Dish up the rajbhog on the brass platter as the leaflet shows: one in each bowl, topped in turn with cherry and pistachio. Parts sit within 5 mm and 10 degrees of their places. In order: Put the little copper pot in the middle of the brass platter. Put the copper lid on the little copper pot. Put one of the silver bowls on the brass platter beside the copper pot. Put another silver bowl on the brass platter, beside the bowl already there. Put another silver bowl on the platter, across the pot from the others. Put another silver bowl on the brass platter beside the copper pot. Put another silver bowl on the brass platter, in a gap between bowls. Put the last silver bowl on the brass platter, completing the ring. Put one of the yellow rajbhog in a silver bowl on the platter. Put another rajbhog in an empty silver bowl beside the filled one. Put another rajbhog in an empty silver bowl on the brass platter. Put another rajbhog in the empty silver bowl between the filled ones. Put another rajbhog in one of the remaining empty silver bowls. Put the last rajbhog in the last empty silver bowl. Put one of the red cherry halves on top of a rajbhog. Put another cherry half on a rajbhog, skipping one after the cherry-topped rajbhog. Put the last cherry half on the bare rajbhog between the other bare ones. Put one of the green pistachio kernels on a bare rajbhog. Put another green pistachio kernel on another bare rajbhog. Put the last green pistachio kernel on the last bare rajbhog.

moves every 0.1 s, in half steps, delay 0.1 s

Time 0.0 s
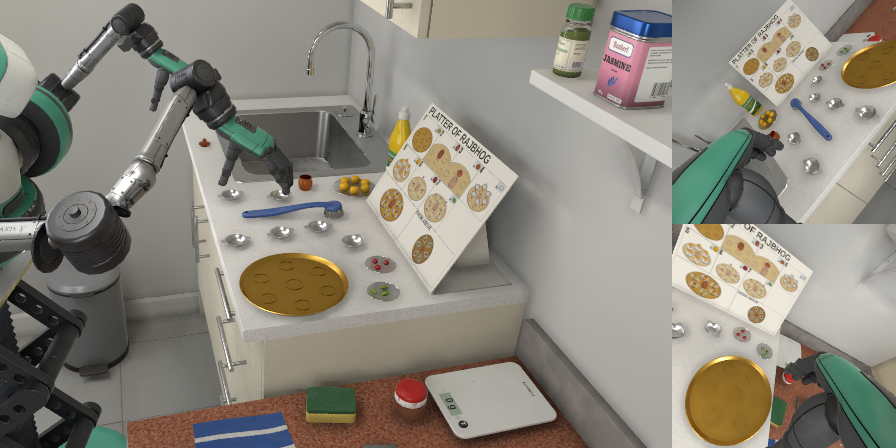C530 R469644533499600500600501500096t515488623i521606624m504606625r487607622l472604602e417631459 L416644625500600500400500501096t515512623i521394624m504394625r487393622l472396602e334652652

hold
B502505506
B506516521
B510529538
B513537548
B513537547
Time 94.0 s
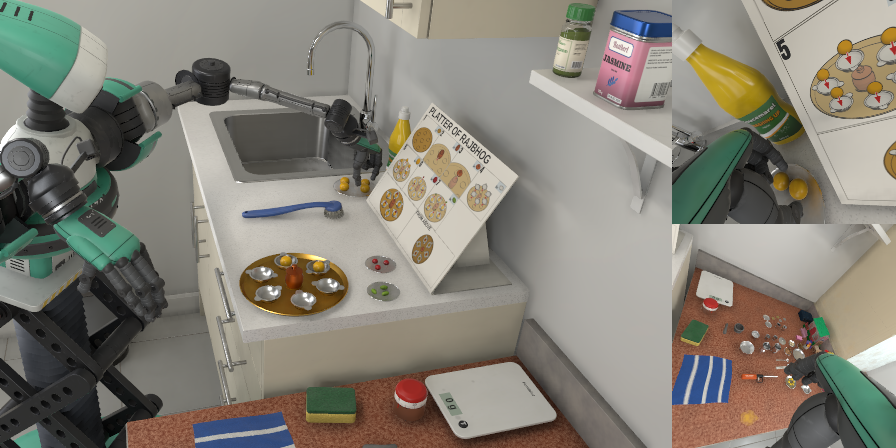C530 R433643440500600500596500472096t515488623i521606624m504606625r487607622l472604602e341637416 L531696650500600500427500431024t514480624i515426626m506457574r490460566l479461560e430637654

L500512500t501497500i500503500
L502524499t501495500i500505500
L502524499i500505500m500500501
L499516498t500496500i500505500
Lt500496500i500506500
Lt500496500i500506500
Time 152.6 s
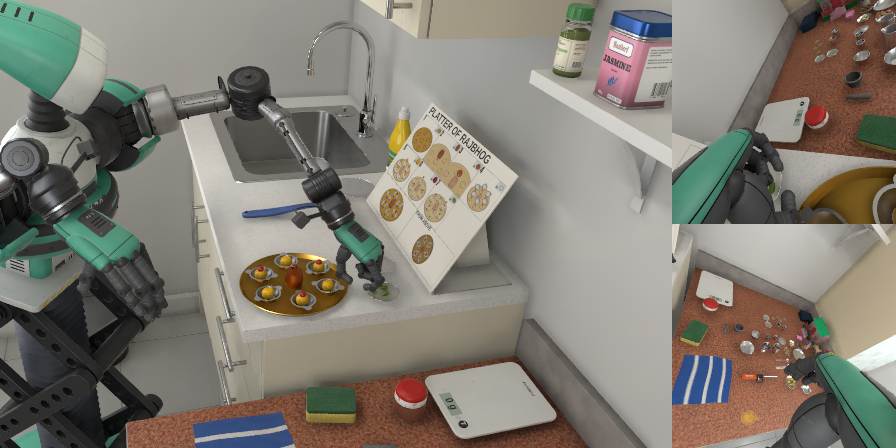C530 R433643440500600500596500472096t515488623i521606624m504606625r487607622l472604602e342637416 L527699531501600499419502559013t518473607i518433608m507457574r490460566l478461559e459631613

L566520518498532499500
L546518514498524499500
L528514509498514501500
L511506503500506500500
hold
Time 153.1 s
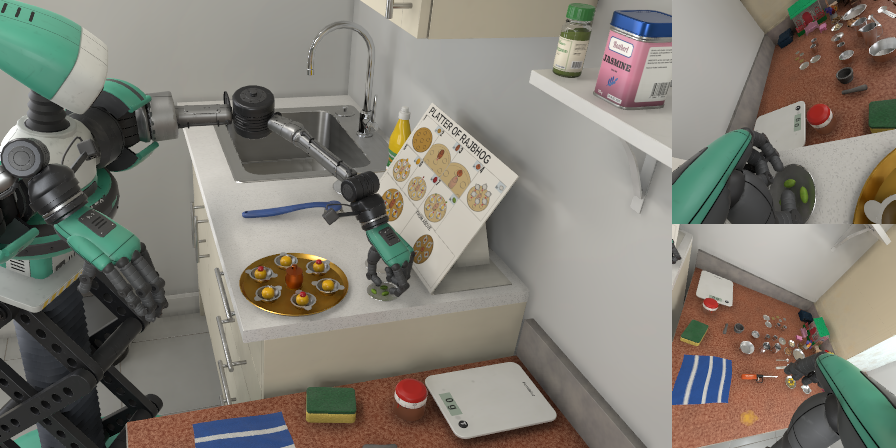C530 R433643440500600500596500472096t515488623i521606624m504606625r487607622l472604602e342637416 L537703534501600498431502572013t518473607i518433608m507457574r490460566l478461559e461639610

hold
hold
L501508498t500497500i500503500
L505518494t499495500i500505500
L503518495
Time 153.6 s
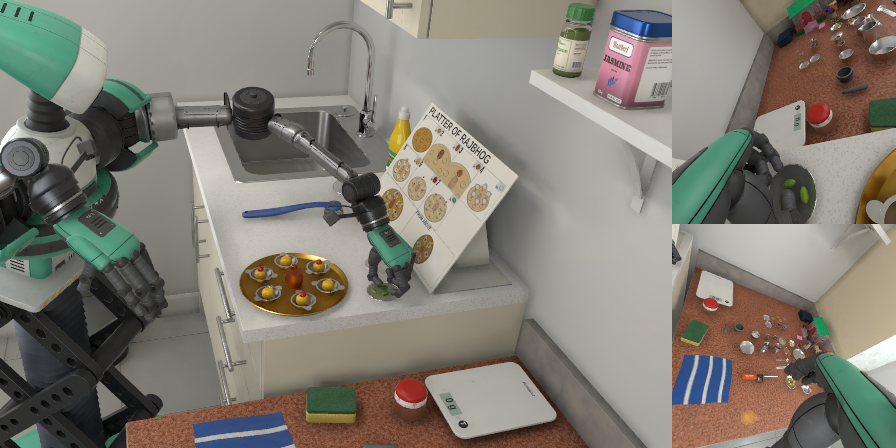C530 R433643440500600500596500472096t515488623i521606624m504606625r487607622l472604602e342637416 L538704534502600498431502572010t518471607i518435608m507457574r490460566l478461559e461639610

L501510498t500497500i501505500
Li500505500
Li500505500
Lt500498499i501505500
L500502500t500497500i501505500
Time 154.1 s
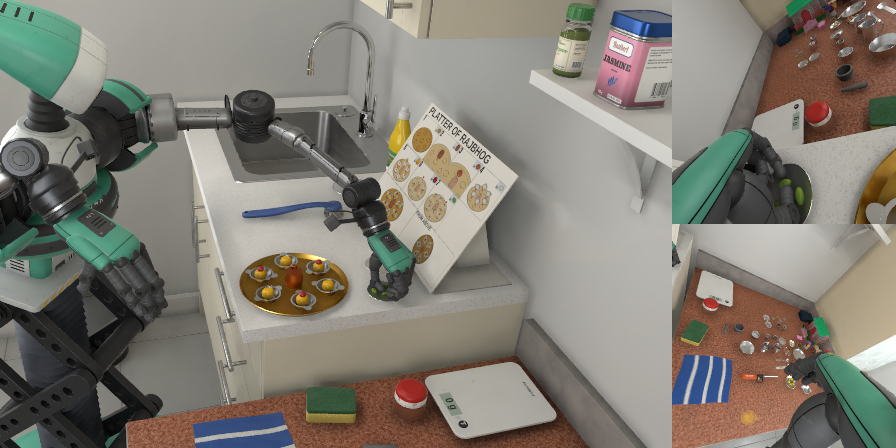C530 R433643440500600500596500472096t515488623i521606624m504606625r487607622l472604602e342637416 L538706534502600498431503572002t518467607i518443608m507457574r490460566l478461559e461641608

Lt500496500i501505500
Lt500501500i499500500
Lt500499498i500501498m500500498r500500499l501500499
Lm500500497r500500497l501500498
Lt500497499i500502499l500500497
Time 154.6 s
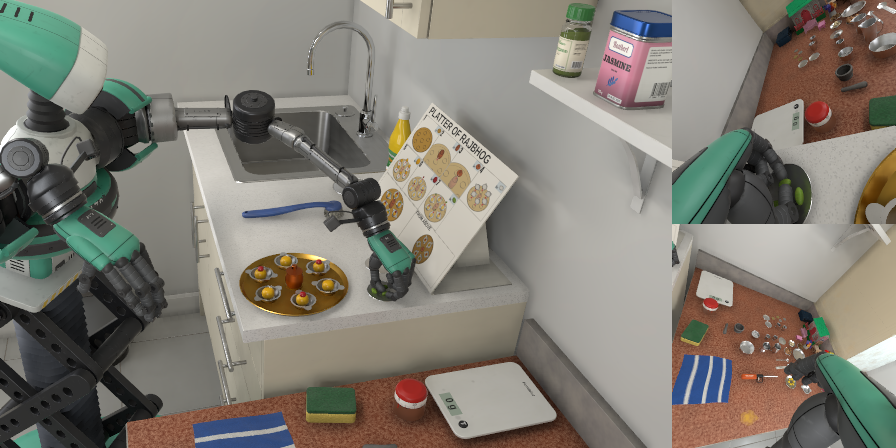C530 R433643440500600500596500472096t515488623i521606624m504606625r487607622l472604602e342637416 L538706534502600498431503572000t517466606i519445607m507457573r490460565l479461559e461641608

L500498500t500498500m500500497r500500497
L500492500500502500500r500499498l500499498e498490501
L498484501500506500500m500499498
L490472501500518500500i500503499r500499499
L475466501500528500500
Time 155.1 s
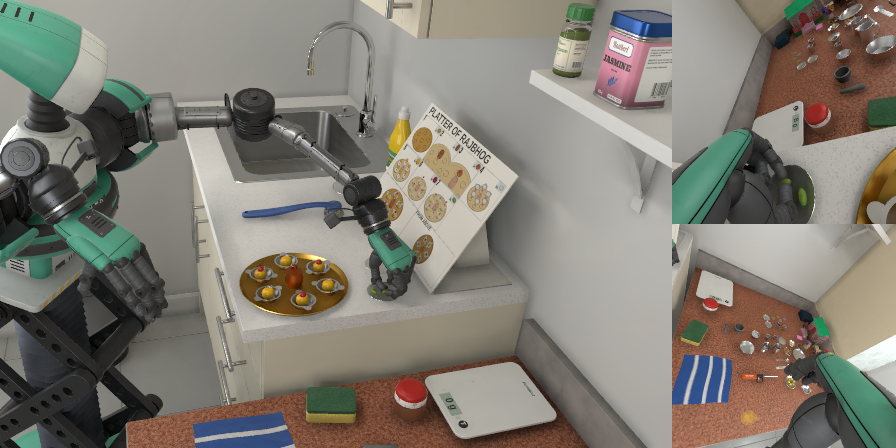C530 R433644440500600500596500472096t515488623i521606624m504606625r487607622l472604602e342637416 L538704534502600498433502574000t518465606i519445608m507456569r490459561l479460555e461639608

L463468501500536500500
L452474502500540500500
L446484501501542502500
L444488500499542502500
L444492500499542502500
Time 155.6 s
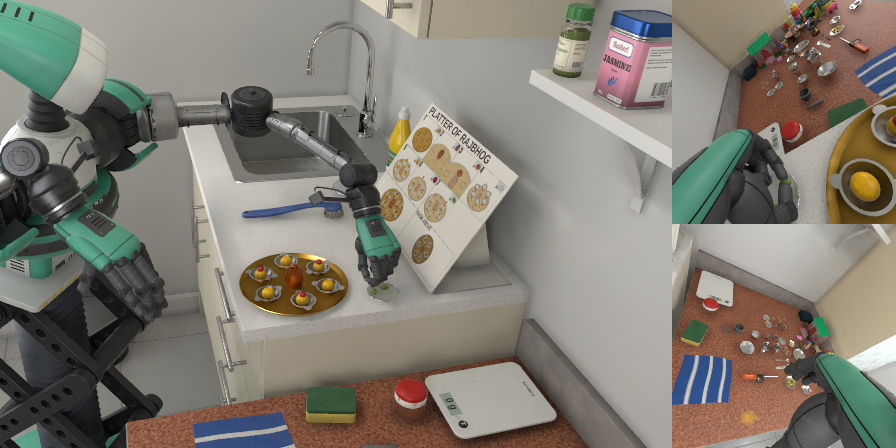C530 R433643440500600500596500472096t515488623i521606624m504606625r487607622l472604602e342637416 L527698534502600498461502592000t518465606i519446608m507456569r490459561l479460555e460640615

L444496500501542502500e494504516
L444498500501540502500e494502514
L444498500501540502500e495504512
L448502501501538502500e495508510
L454508501501534502500e497510505
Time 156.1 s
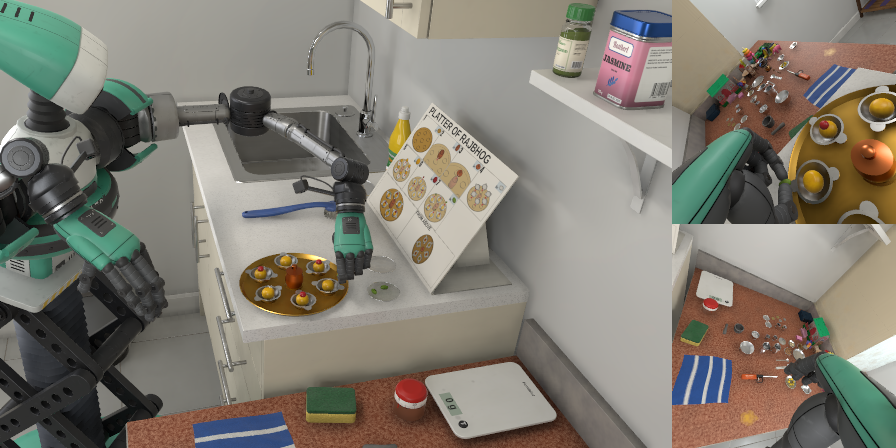C530 R433643440500600500596500472096t515488623i521606624m504606625r487607622l472604602e342637416 L513697534501600497496503600000t518465606i519446608m507456569r490459561l479460555e458642619

L471512500501524502500
L487512500
L498508499500504500500
hold
hold
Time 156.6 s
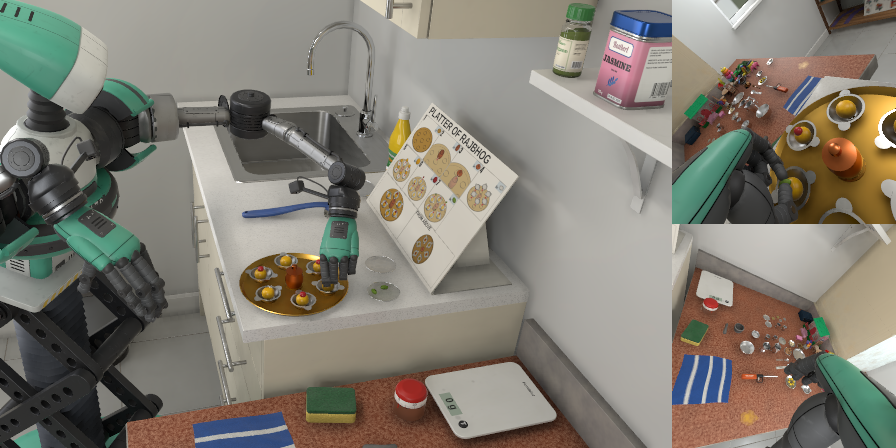C530 R433644440500600500596500472096t515488623i521606624m504606625r487607622l472604602e342637416 L508699534500600498511502599000t518465606i519446608m507456569r490459561l479460555e458644620

hold
L501502502501490502500i500501499
L501504502498482501500t499500500i500501500
L499502502498486501500t500501500i500499500
L499500502500494500500t500502500i500498500
L500498500t501503501i500497500
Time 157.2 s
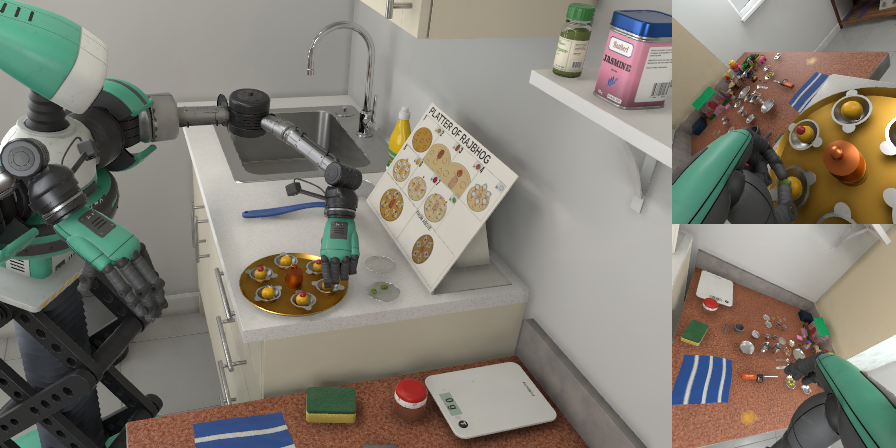C530 R433644440500600500596500472096t515488623i521606624m504606625r487607622l472604602e342637416 L508700534500600497502503600000t517466606i519445608m507456569r490459561l479460555e457644622

Lt500504500i499495500m500500501r500500501
L500490500t500508500i499490499m500500502r500500502l500500502
L502482501500498500500t500505500m500501503r500501503l500501503
L522486504502494499500t500502500m499500504r500501503
L545496510502490499500l500501502
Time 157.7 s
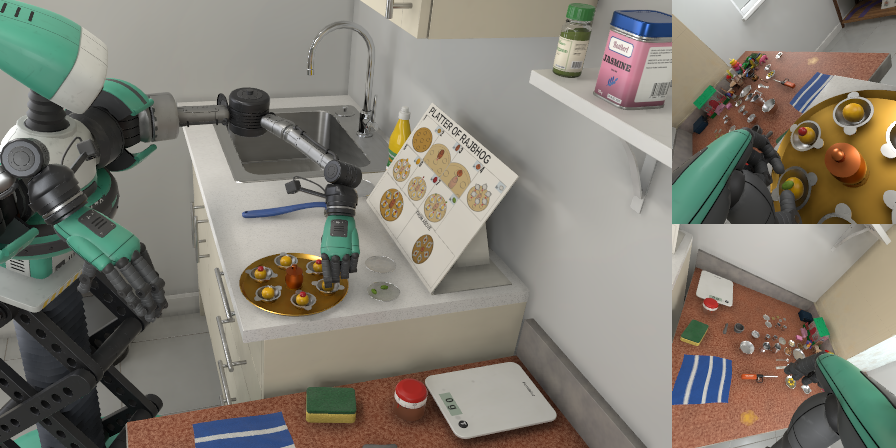C530 R433643440500600500596500472096t515488623i521606624m504606625r487607622l472604602e342637416 L508698534500600497501503600013t517474607i518435607m507457571r491460564l478460557e457643621

L569502513502484499500m500500502r500500502e515498466
L586506516504480501500e514498456
L592508516504478501500l501500501e518502442
L589514518504480499500
L571516514504482499500
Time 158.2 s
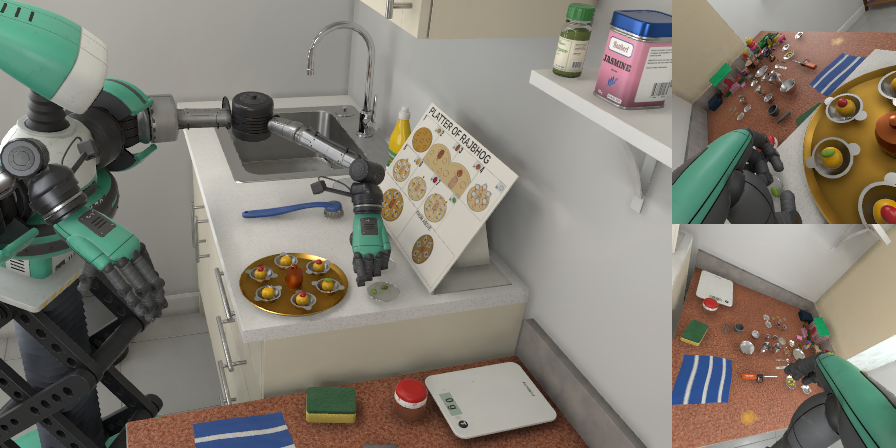C530 R433644440500600500596500472096t515488623i521606624m504606625r487607622l472604602e342637416 L525699538499600500487500599013t517473606i518434607m506457574r491460566l479461559e461643612

L551518512504486499500
L533516507
L520512504501496498500
hold
hold
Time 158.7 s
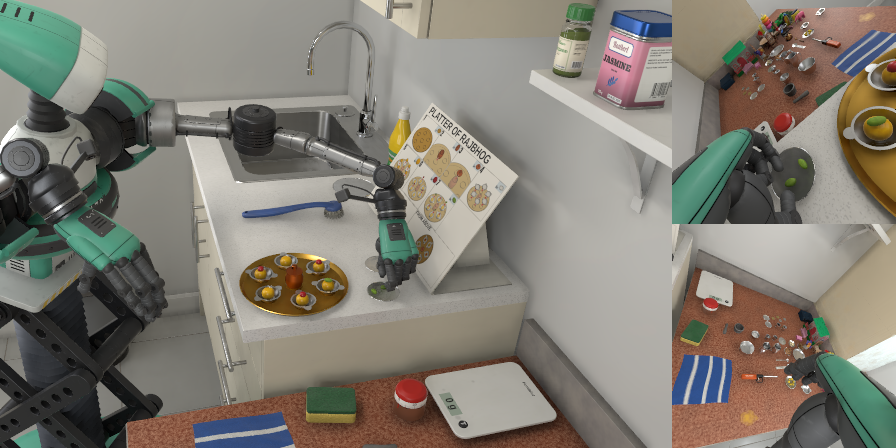C530 R433644440500600500596500472096t515488623i521606624m504606625r487607622l472604602e342637416 L538703540499600502478498597013t517473606i518434607m507457574r491460566l479461560e463646601

L500500500
hold
hold
L498508494500498500500t500497500i500502501
L497516490t500495500i500504501
L498518492i500505500
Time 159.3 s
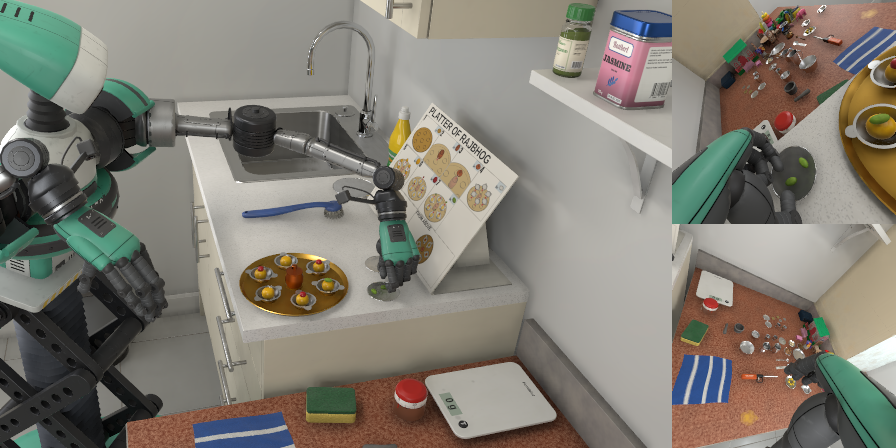C530 R433643440500600500596500472096t515488623i521606624m504606625r487607622l472604602e342637416 L538704540499600502476498597011t517472607i518435608m507457574r491460566l479461560e463647600

L499510498t500497500i500505500
L500504500i501505500
Lt500498500i501505500
Lt500498500i501505500
Lt500497500i500505500
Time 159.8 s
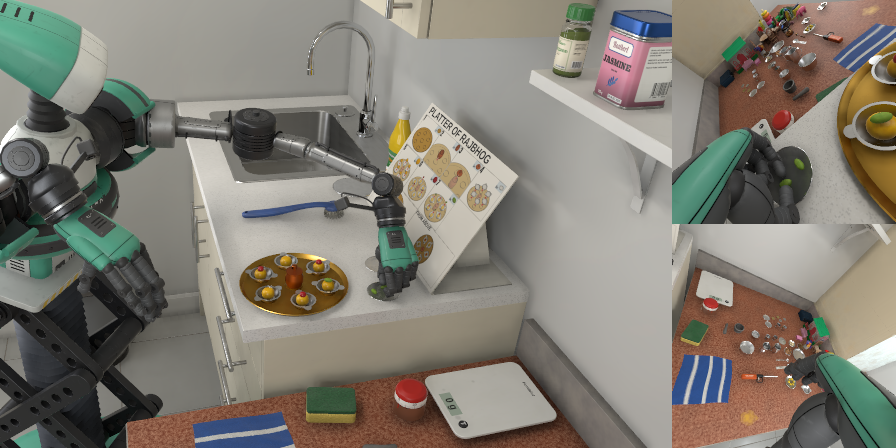C530 R433643440500600500596500472096t515488623i521606624m504606625r487607622l472604602e342637416 L538706539499600502476498597003t517467607i519442608m507457574r491460566l479461560e463647600

Lt500497500i500505500
Lt500501500i500501500
Lt500499498i500502498m500500499r499500499l500500499
Lm500500497r500500497l500500498
Lt501497499i501503499r500500497l500500497
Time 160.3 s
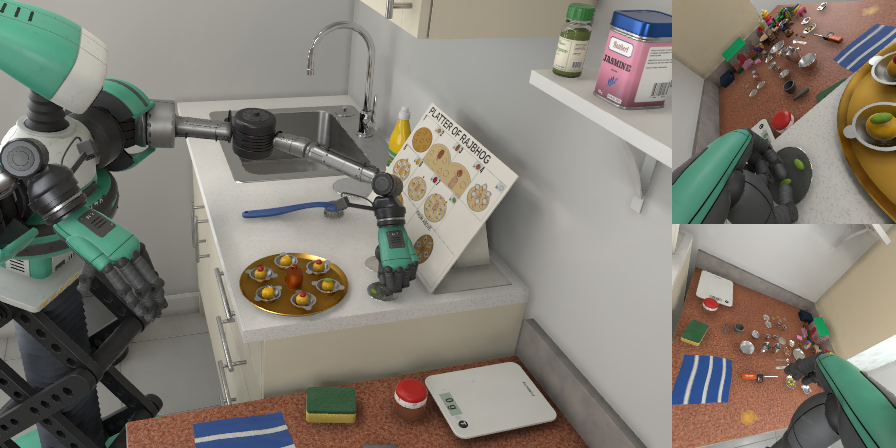C530 R433644440500600500596500472096t515488623i521606624m504606625r487607622l472604602e342637416 L538707539499600502476498597000t517466606i519446608m507457573r490460565l479461559e463647600

Lm500500497r500500497
L500492500m500500497r500499498l500499498
L498482501t500498499r500499498
L494464500500494500500
L484448496500486500500
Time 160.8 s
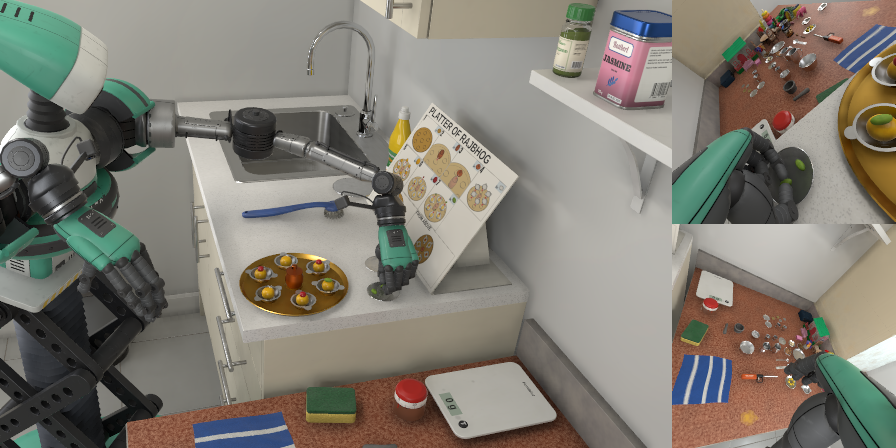C530 R433644440500600500596500472096t515488623i521606624m504606625r487607622l472604602e342637416 L538704539499600502476498597000t518465606i519446608m507456569r490459561l479460556e462646602

L460438491502478499500e488450564
L429440486502472499500e482440578
L403460481500470500500e474442581
L389482477498468501500
L384496474498468501500
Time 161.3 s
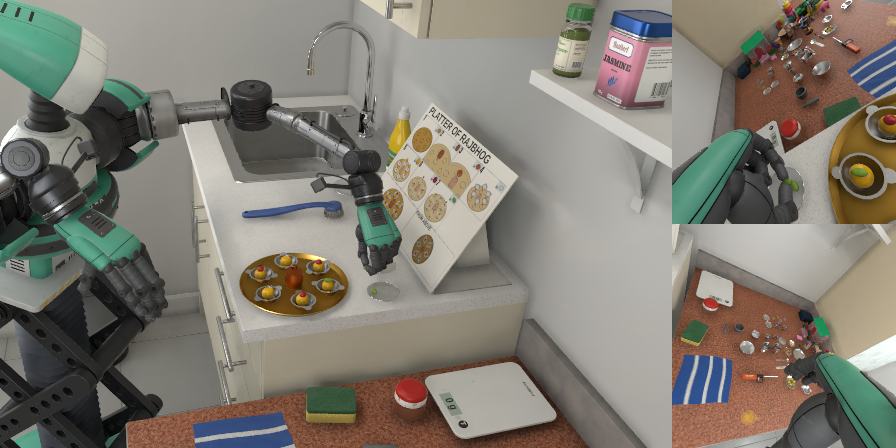C530 R433643440500600500596500472096t515488623i521606624m504606625r487607622l472604602e342637416 L525692536500600503458497591000t518465606i519446608m507456569r490459561l479460556e459635616

L383500472498468501500
L383500472500468500500
L384502474501468502500e488466508
L388508475501470502500
L397518476499472502500
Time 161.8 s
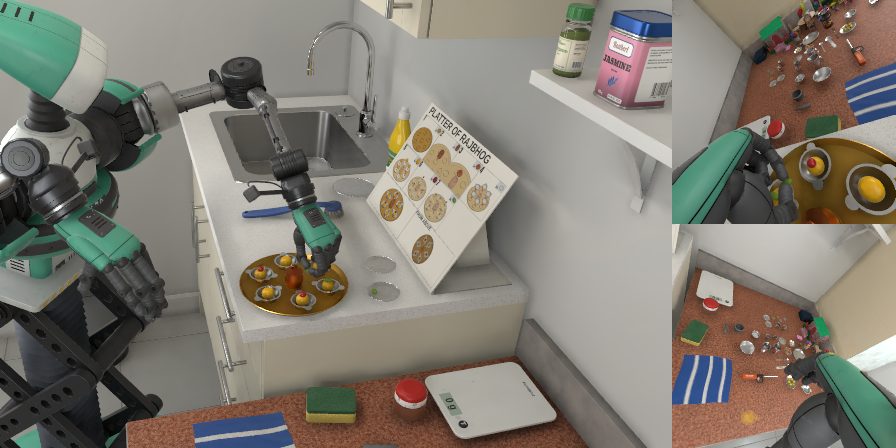C530 R433644440500600500596500472096t515488623i521606624m504606625r487607622l472604602e342637416 L492692529499600502432498574000t518465606i519446608m507456569r490459561l479460556e453625625

L426528482498476501500
L455534488500482500500
L479530494501490502500
L491522498501496502500
hold
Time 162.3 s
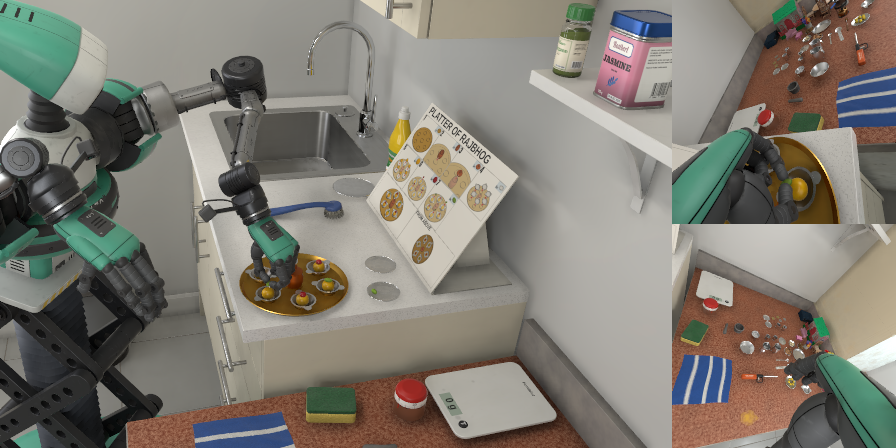C530 R433643440500600500596500472096t515488623i521606624m504606625r487607622l472604602e342637416 L478698525498600502422498562000t518465606i519446608m507456569r490459561l479460556e455626622

hold
hold
L500502500500506500500t500499500i500501499
L500506500500510500500t500499500i500501500
L501504502500508500500t500501500i500499500
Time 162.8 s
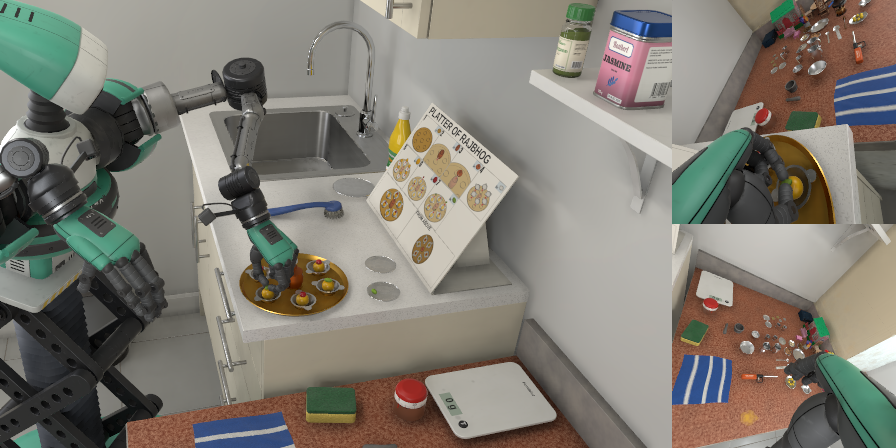C530 R433643440500600500596500472096t515488623i521606624m504606625r487607622l472604602e342637416 L478700525498600502424497565000t518465606i519446608m507456569r490459561l479460556e455627623

Lt500502500i500498500
Lt500503500i500497500
Lt500503500i500497500
L500490500t500508502i499489500m500500502r500500502l500500501
L502482501500498500500t499506500m500500504l500500502e496486499
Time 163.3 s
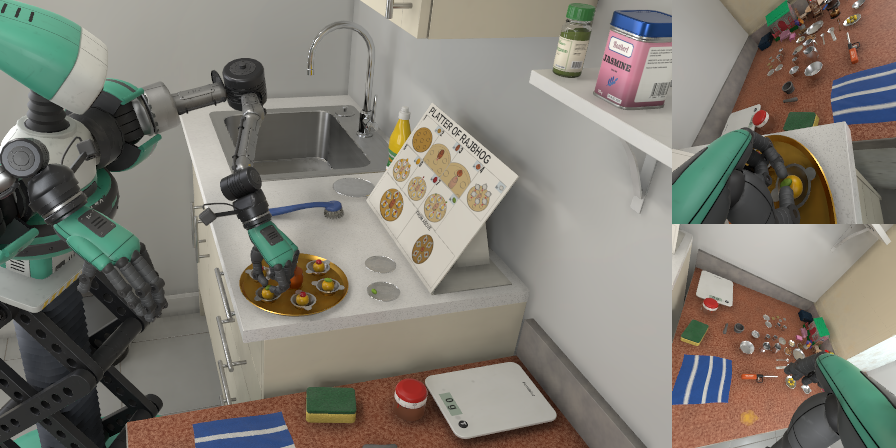C530 R433644440500600500596500472096t515488623i521606624m504606625r487607622l472604602e342637416 L478700526498600502425497566007t518471607i519441608m507457569r490459562l479460556e455627623

L522480504500486500500t499503500i498493500m500500504
L544484508500474500500t500499499m500500503r500500502l500500502
L558490512500466500500
L565496514500462500500r500500502
L567498514500460500500l500501501
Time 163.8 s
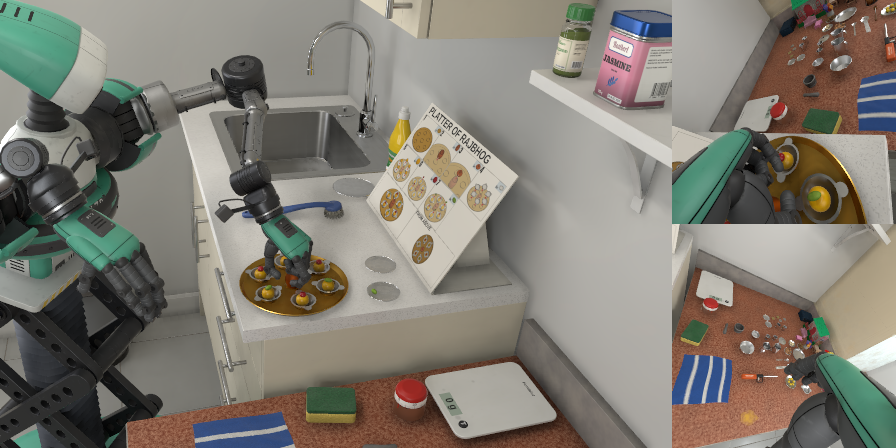C530 R433644440500600500596500472096t515488623i521606624m504606625r487607622l472604602e342637416 L487696528497600501414497551013t517473606i517434608m507457573r490459564l478460558e455625622

L567498514499460498500i500500499r500501501e509496474
L567498514499460498500e510494470
L567498514501460498500m500500501
L567500514502460499500l501500500
L567498514499462498500
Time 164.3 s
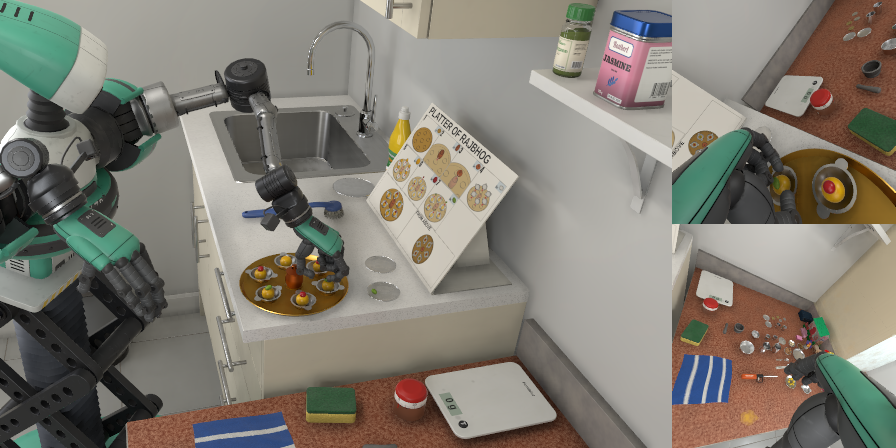C530 R433644440500600500596500472096t515488623i521606624m504606625r487607622l472604602e342637416 L506696531497600501401497514012t517473606i517434607m507457574r490460566l478461559e458625614

L567500514499462498500
L565502514499460498500
L564510512499460498500e512510455
L562514513501462498500e511510451
L557522510502464499500e510518449
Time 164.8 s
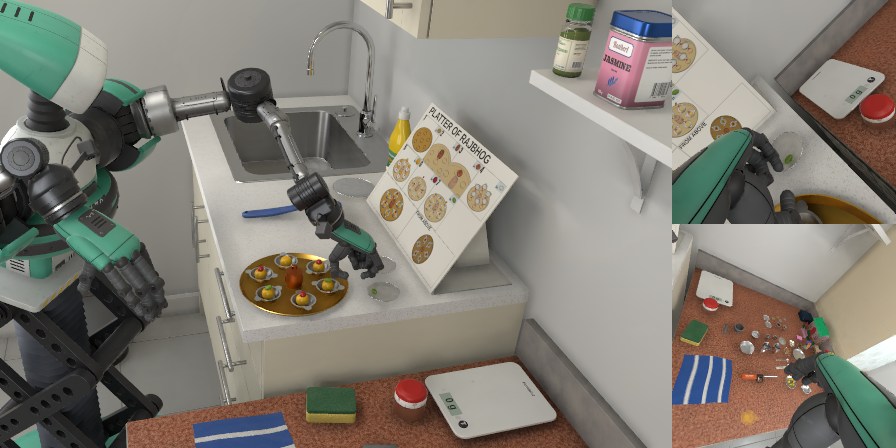C530 R433643440500600500596500472096t515488623i521606624m504606625r487607622l472604602e342637416 L522698534497600499402497482012t517473606i517434607m507457574r490460566l479461559e461627606

L549526511500466500500e509524453
L533524507499474498500e504516465
L518516505499484498500e504514478
L507508502e503508489
hold
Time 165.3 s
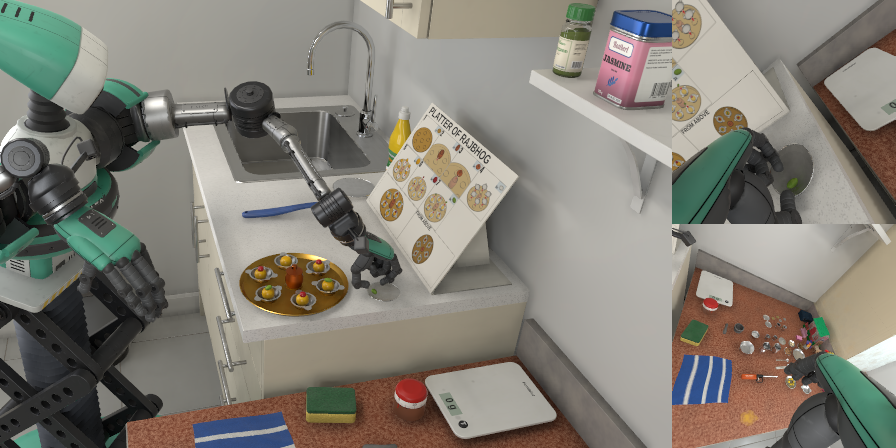C530 R433643440500600500596500472096t515488623i521606624m504606625r487607622l472604602e342637416 L531703536497600499408497460012t517473606i517434607m507457574r490460566l479461559e462632596

hold
L500498500
L500500500t500497500i500502500
L504508499t500495500i500505500
L506516500500498500500
L506516500i501505500
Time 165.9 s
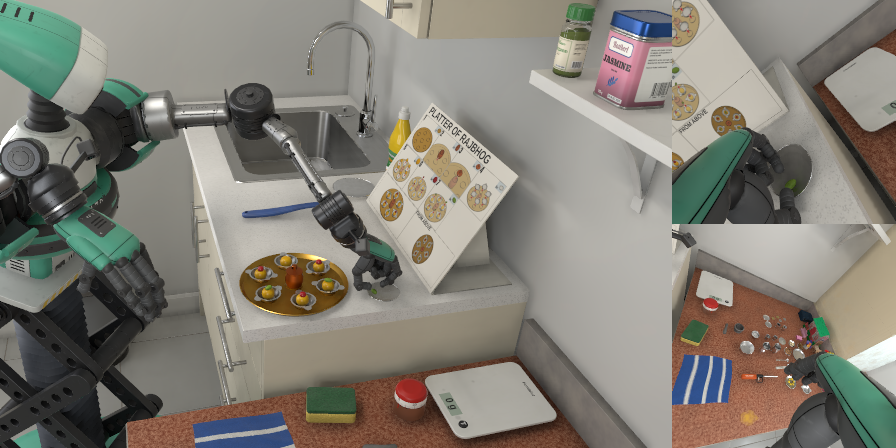C530 R433643440500600500596500472096t515488623i521606624m504606625r487607622l472604602e342637416 L531705536497600499408497460007t517469606i518437608m507457574r490460566l479461559e462633595

L502510499i501505500
L500504500t500499500i501505500
Lt500498500i500505500
Lt500497500i500505500
L500500500t500496500i500505500
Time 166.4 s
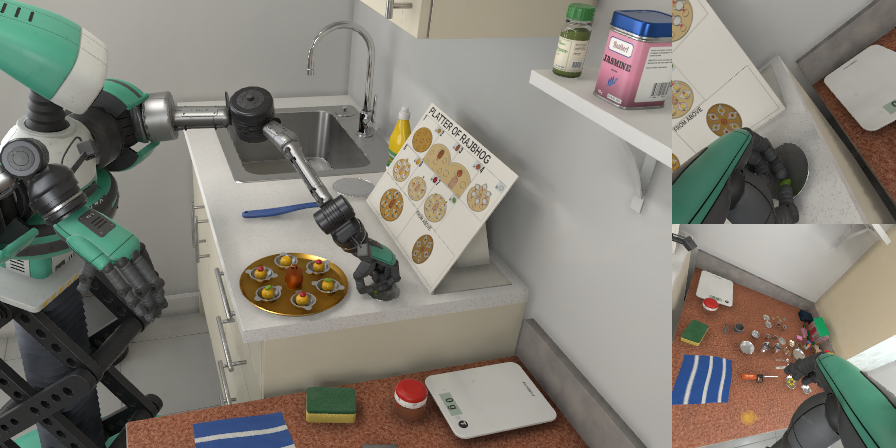C530 R433643440500600500596500472096t515488623i521606624m504606625r487607622l472604602e342637416 L532707536497600499409497460000t517466606i519445608m507457574r490460566l479461559e463634594

hold
Lt500500499i500502499m499500499
Lt501499499i501502498m500500497r500499498l500500498
Lr500500497
Lt500497499i500503498m500500497l500500497
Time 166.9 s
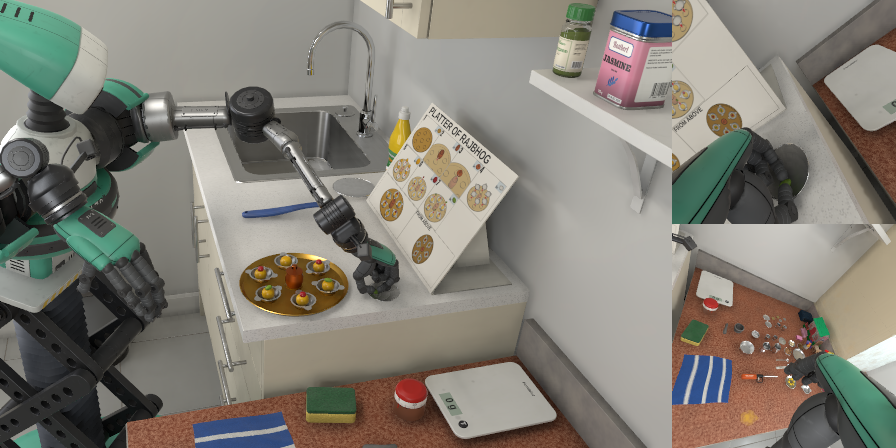C530 R433644440500600500596500472096t515488623i521606624m504606625r487607622l472604602e342637416 L532707536497600499409497460000t518465606i519446608m506457572r491460565l479461558e463634594

Li500503499m500500497r499500497
L500494500
L498484501
L491468505500502500500
L480458510500504500500
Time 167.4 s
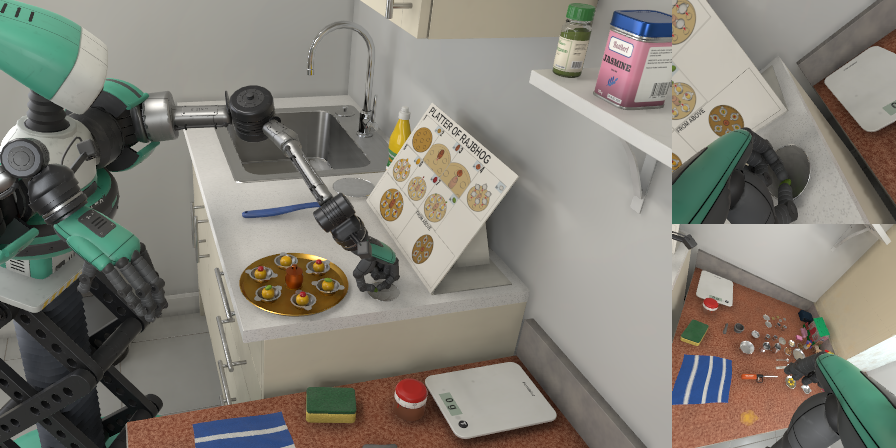C530 R433644440500600500596500472096t515488623i521606624m504606625r487607622l472604602e342637416 L531704536497600499408497460000t517465606i519446609m507457569r490460561l479461556e462633595

L452456522500504500500e490464551
L424462533500504500500e484458567
L404476541500506500500
L397492545501506502500
L397500545501506502500
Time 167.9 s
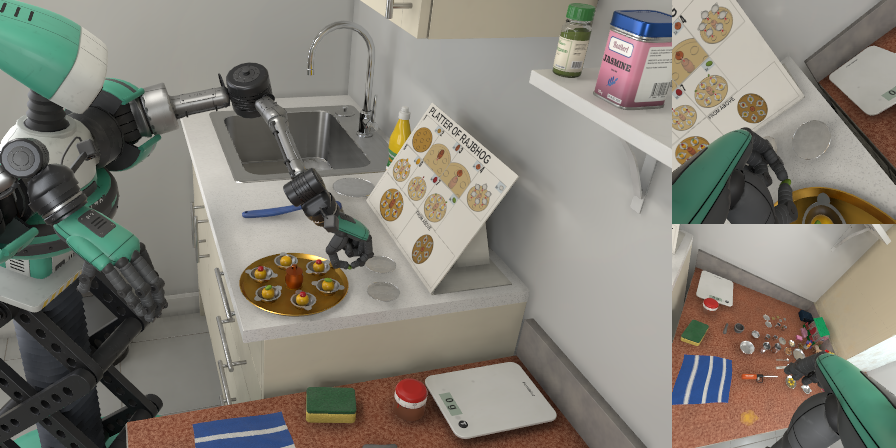C530 R433644440500600500596500472096t515488623i521606624m504606625r487607622l472604602e342637416 L515696543498600499407498464000t517465606i519446609m507457569r490460561l479461556e460625608

L397502545501508502500i501503498m500500499r500499499l500499499e471492571
L398504543501508502500e471492563
L405506539501506502500e473500556
L426508530501504502500e479504542
L447514524e487506525
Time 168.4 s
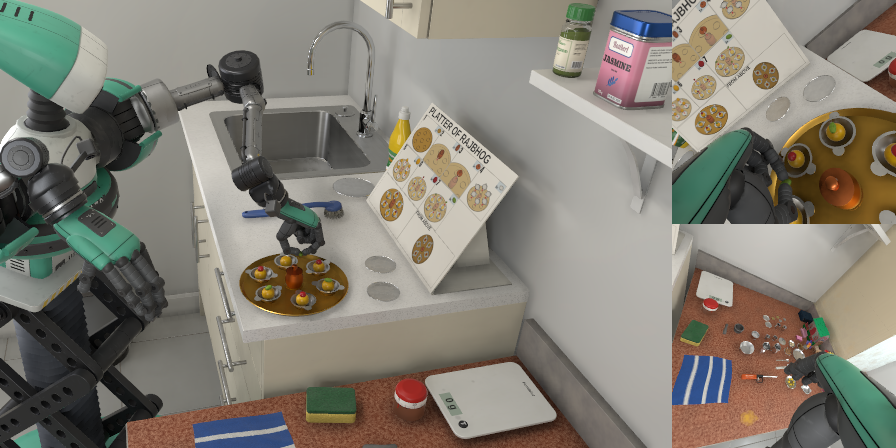C530 R433643440500600500596500472096t515488623i521606624m504606625r487607622l472604602e342637416 L490696554499600498405498470000t517465606i519446608m507457568r490459560l478460555e453624626

L472516512
L490514503501502502500
L498510501
hold
hold
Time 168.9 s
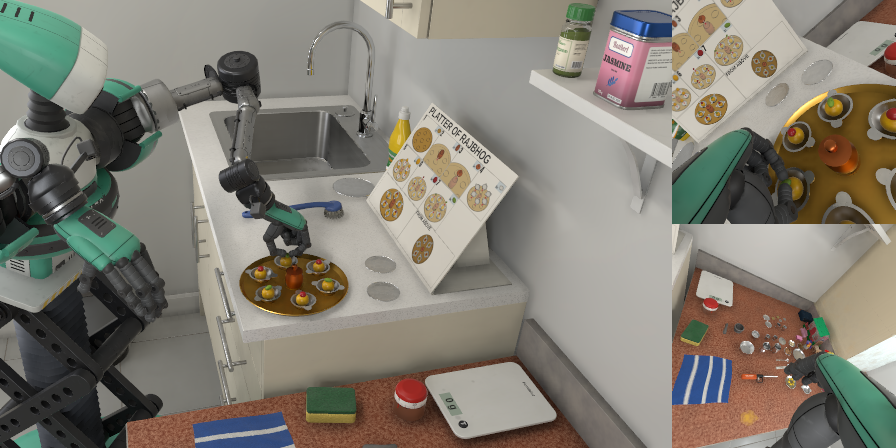C530 R433643440500600500596500472096t515488623i521606624m504606625r487607622l472604602e342637416 L485700556498600499404497471000t517465606i519446608m507457568r490459560l478460555e451625630

hold
L498502499t500499500i500502499
L496504499t500499500i500501500
Lt500501500i500499500
Lt500502500i500498500
Lt500503501i500497500
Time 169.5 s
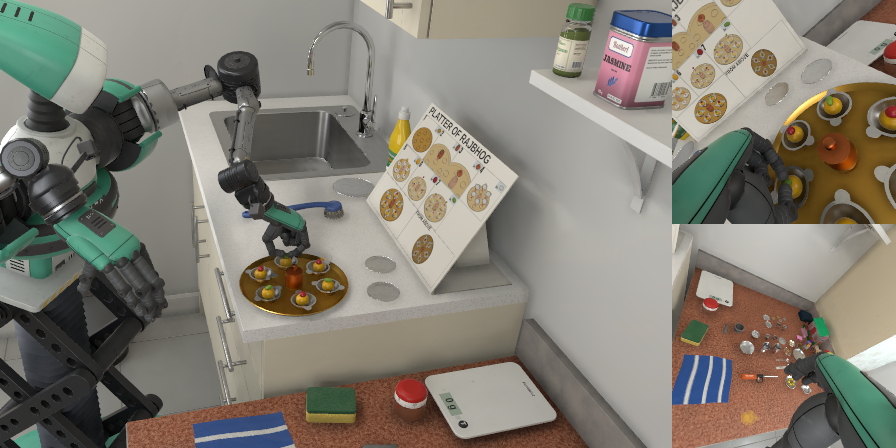C530 R433644440500600500596500472096t515488623i521606624m504606625r487607622l472604602e342637416 L484700556498600499404497471000t517466606i519446608m507457568r490459560l478460555e451625630

L500498500t500505500i499493500m500500501r500500501l500500501
L500490500t500509501i499488499m500500504r500500502l500500502
L500478500t499513500i498485499m500500505
L501458502t498514502i498484499r500500502l500500502
L502438508t497515510i497484508r500500502
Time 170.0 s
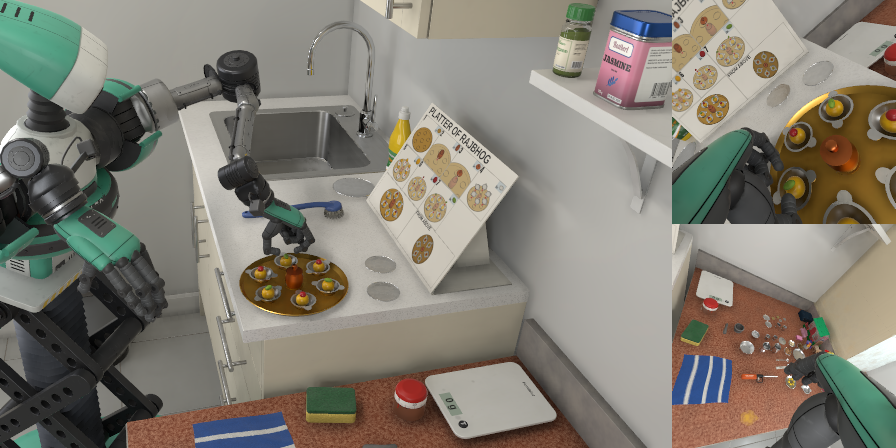C530 R433644440500600500596500472096t515488623i521606624m504606625r487607622l472604602e342637416 L484697556497600499404497471020t517478607i517430608m507457572r490459562l478460557e451625630

L506418519i498490508m500500501r500500502e474474524
L510404535t498504503i499494506r500500502l501500501
L517406558t499501500
L522420575t500501500
L526442586t501501500l500501501
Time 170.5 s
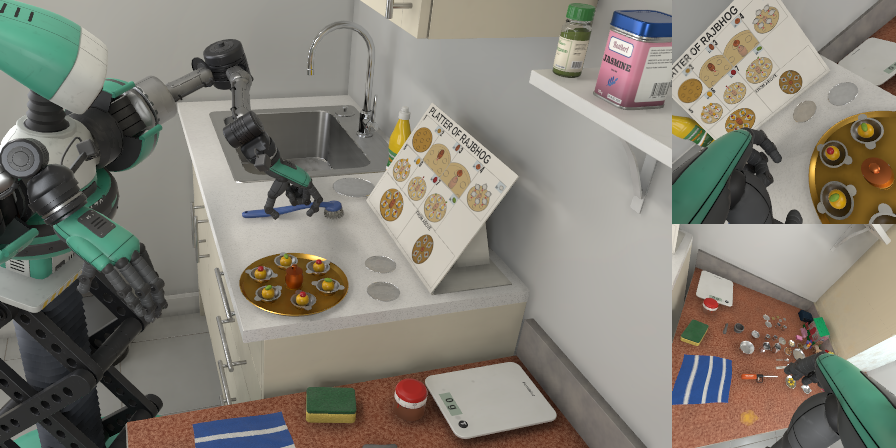C530 R433644440500600500596500472096t515488623i521606624m504606625r487607622l472604602e342637416 L487676565498600499404498471039t514490615i515416616m507457574r490459565l478460558e443621639

L526460586r500501501
L521476571502498501500
L514486548
L509494522l501500500
hold
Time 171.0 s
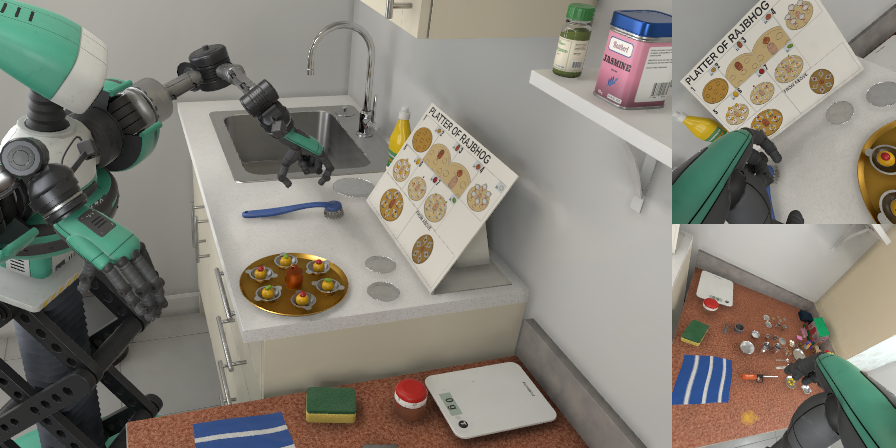C530 R433643440500600500596500472096t515488623i521606624m504606625r487607622l472604602e342637416 L493668582497600499405497470039t515491615i515416616m507457574r490460566l478461559e432627652

L500500500
hold
hold
hold
hold
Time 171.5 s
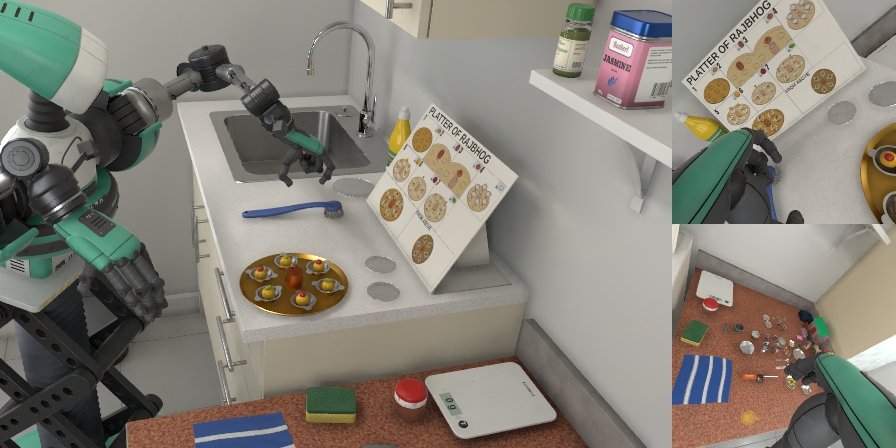C530 R433643440500600500596500472096t515488623i521606624m504606625r487607622l472604602e342637416 L493668583497600499405497470039t515491615i515416616m507457574r490460566l479461559e432627652

hold
hold
hold
hold
hold
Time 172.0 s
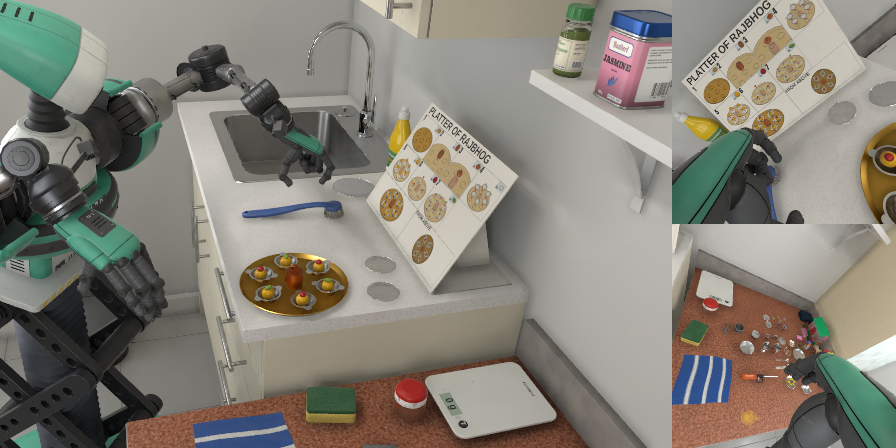C530 R433643440500600500596500472096t515488623i521606624m504606625r487607622l472604602e342637416 L493668582497600499405497470039t515491615i515416616m507457574r490460566l479461559e432627652

done
